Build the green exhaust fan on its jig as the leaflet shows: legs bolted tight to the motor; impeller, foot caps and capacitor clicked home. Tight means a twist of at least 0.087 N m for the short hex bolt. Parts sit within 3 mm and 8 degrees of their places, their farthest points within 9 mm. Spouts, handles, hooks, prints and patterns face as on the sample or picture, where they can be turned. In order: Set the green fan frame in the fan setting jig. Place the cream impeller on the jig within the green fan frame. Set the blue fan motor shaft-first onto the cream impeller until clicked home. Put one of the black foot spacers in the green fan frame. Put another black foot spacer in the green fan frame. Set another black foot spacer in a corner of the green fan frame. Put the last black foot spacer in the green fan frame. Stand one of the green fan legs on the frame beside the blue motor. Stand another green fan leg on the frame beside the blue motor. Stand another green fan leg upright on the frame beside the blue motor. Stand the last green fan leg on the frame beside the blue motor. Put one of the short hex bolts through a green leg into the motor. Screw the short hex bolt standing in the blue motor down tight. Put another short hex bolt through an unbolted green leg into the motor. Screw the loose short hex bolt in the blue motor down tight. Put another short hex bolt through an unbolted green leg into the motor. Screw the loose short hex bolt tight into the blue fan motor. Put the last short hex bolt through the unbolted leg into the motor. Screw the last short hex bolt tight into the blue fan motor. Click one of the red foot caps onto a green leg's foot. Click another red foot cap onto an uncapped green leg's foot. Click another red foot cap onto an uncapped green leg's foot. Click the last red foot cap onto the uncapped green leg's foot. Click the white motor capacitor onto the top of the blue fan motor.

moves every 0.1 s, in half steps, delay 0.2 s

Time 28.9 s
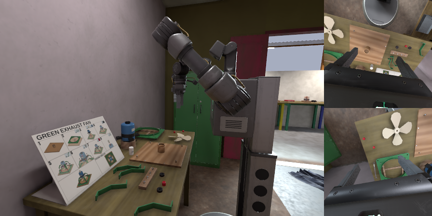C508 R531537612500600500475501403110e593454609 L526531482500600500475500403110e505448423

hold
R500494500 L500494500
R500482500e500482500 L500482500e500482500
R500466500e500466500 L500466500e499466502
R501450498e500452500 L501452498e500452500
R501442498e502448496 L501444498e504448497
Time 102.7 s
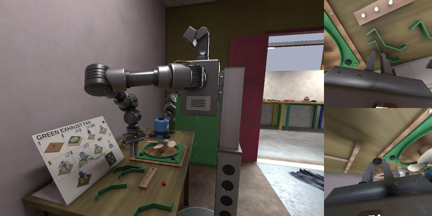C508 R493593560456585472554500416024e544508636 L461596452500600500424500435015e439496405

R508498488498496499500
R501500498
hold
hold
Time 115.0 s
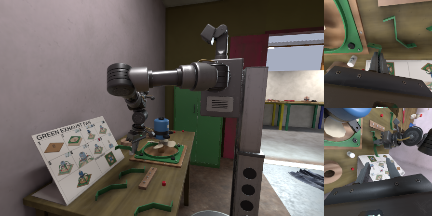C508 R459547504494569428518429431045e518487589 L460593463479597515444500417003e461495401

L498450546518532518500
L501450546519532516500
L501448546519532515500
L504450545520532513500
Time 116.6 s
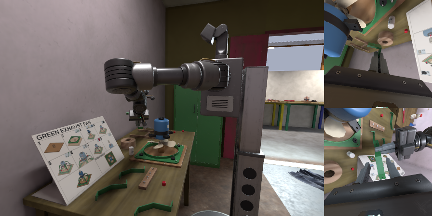C508 R459547504494569428518429431045e518487589 L461562491482571569403500474003e466494384

R497526471501500498500
R497528467
R498530465
R498528470
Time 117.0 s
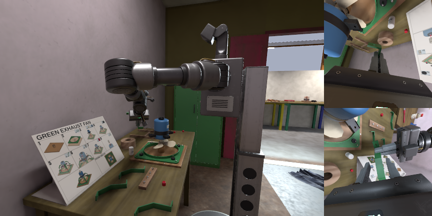C508 R459551500494569428518430431045e516489586 L461562491482571568403500474003e466494384

R498522478
R500514487
hold
hold
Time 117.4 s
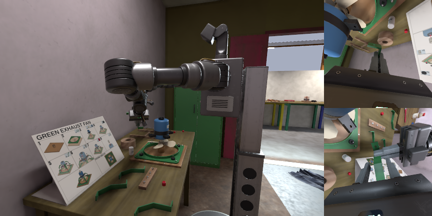C508 R458556494494569428518430431045e514492582 L461562491482571568403500474003e466494384

hold
R500498500500500500460
R500500500500500500460
R500500500500500500460
R500500500500500500466
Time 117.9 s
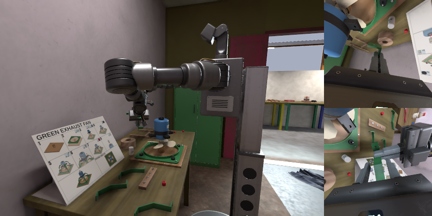C508 R458556494494569428517430431041e513493581 L461562491482571568403500474003e466494384

hold
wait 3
L500498500500500500513
hold
hold
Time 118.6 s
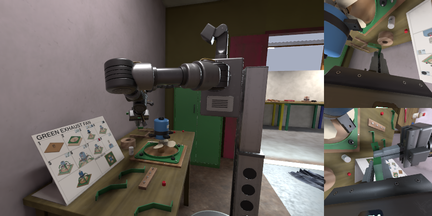C508 R458556494494569428518429431021e513493581 L461562491482571568403500474003e466494384

hold
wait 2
R499510511501496503500 L504490488
R498522521503492504500 L508478477500502500500
R496530529505480507500 L511466465500510500500
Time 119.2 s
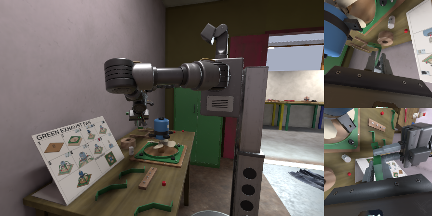C508 R458556494494569428518430431021e513493581 L461561491482571568403501474016e466494384

R498530530505468512500 L514464460498522499500
R495530531506462514500 L510484463497532501500
R495532531508462515500 L506512467496538500500
R495530531508462515500 L501532471496542500500
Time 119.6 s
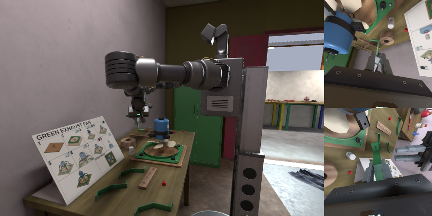C508 R458562500501571430533433433021e512493579 L464555484489571569401500484016e469490377

R495526531505462516500 L500538473496542500500
R498516526503462515500 L500538473496540500500e496502503
R501506521502462517500 L500538473496540500500e494502512
R501494519502462517500 L501538471497540501500e491500513
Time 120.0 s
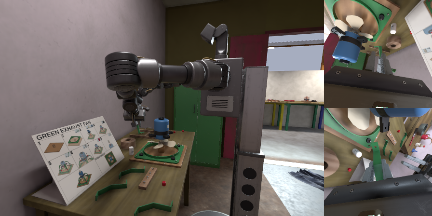C508 R457567505510574434554440441021e509491572 L464560479506573568400500508016e471491373

R501484516501462516500 L500538470497542501500
R503474508501460516500 L500538470496542503500
R502464505501462516500 L500538470496540503500
R504454500499462515500 L500540470496540503500
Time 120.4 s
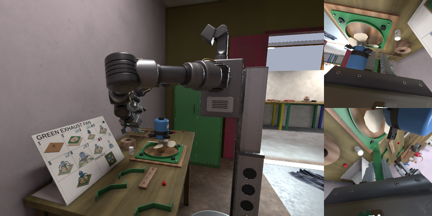C508 R457566509520577439576449460021e507488566 L464569473526575561408500539016e469491375

R505446498497462514500 L500538470496540503500
R506442497496460516500 L498538470496540503500
R510444498494462515500 L498538470496540503500
R516452504494462515500 L498538470496540503500
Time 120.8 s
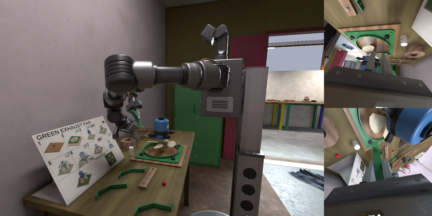C508 R457557509527579445589458483021e507479560 L464577466541576550423500563016e466492382

R524466515497462514500 L496538469495540504500
R537484528499462515500 L496538469497540505500
R551504540501462516500 L496538469497542505500e487516556
R564524556501462519500 L497540467498542504500e489526555
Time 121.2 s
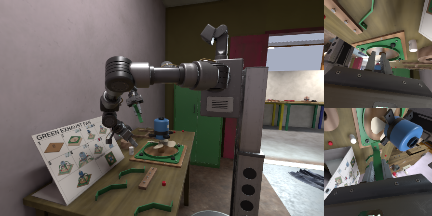C508 R460549510532580450594466506021e508470557 L463584461550578537440500580016e463491393

R572542565503464520500e523468555 L496540469498542504500e492530554
R577556569505468521500e524490567 L496540469498540504500e495528554
R572568565506468523500e522508570 L494538468497540505500e497530553
R554586553509474525500e513534561 L494538468497540505500e498532551
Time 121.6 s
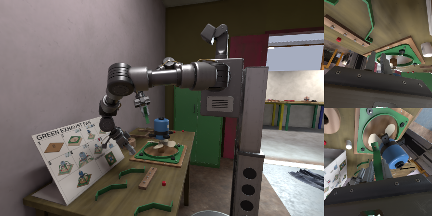C508 R472553520533585459593478530021e512462565 L462591454557580521466499594016e461495404

R533604535513480527500e502562548 L493536469500540504500e499534549
R513618518515486528500e493586535 L495532475501534503500
R501618507517490529500e491594522 L494522481499524502500
R496588503512496520500e494584512 L497512489499512502500
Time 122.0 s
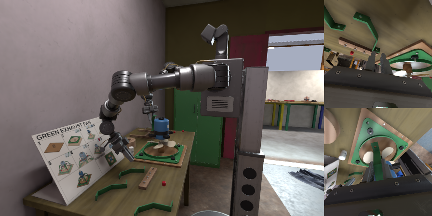C508 R483570531524592470589492545021e515468577 L461599448558581505492500600016e460502414

R497550501
R499520502 L501498498
hold
R501500498
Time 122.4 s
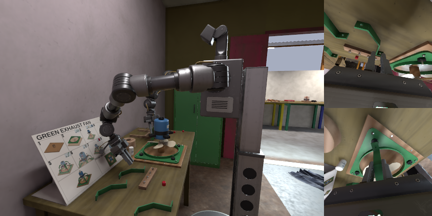C508 R483589532513597478587500549021e513484581 L460602446557582498503500600016e460504418

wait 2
R500500500
R500506500
R500510500500498500500
R500512500
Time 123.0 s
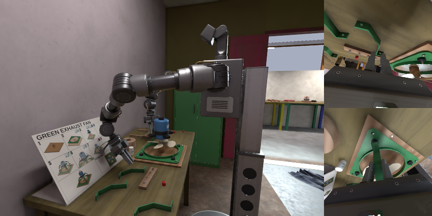C508 R483589532513597478587500549021e513485580 L460602446557582498503500600016e460503418

R500512500
R500512500
R500512500
R500510500500498500500
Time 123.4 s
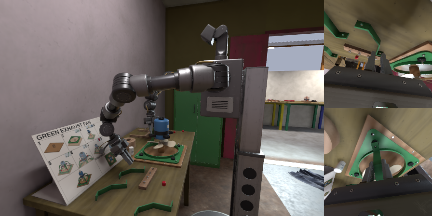C508 R483591532513597479587499550021e513486580 L460602446557582498503500600016e460503418

R501512498
R501512498
R500512500
R500512500
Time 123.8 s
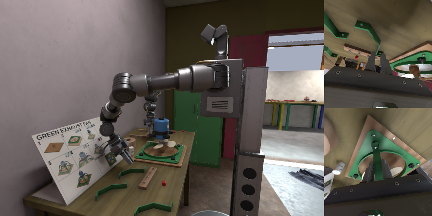C508 R483594532513597479586499550021e512488579 L460602446557582498503500600016e460503418

R500500500
hold
hold
hold
